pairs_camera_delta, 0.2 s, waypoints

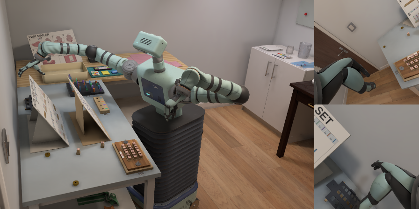R -773 -172 1982, -5 92 38, -89 13 -44, 81, tips 13 -31 89, 18 110 89, 4 110 91. L 58 58 1404, -6 90 44, 73 -26 63, 10, tips 13 -23 105, 12 -55 105, 5 -37 62. Base. Camera 970, 5 -90 -44

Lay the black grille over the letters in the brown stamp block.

R: position x=-28 y=+27 z=+37 rotation rx=+2.8 ry=+3.4 rz=+1.7 thumb thumb_x=-1 thumb_y=+0 thumb_z=+0 middle middle_x=+0 middle_y=+0 middle_z=+0 | L: position x=+0 y=+0 z=+0 thumb thumb_x=+0 thumb_y=+0 thumb_z=+0 index index_x=+0 index_y=+0 index_z=+0 middle middle_x=+0 middle_y=+0 middle_z=+0 | base forward=+0 left=+0 turn_left=+0.0
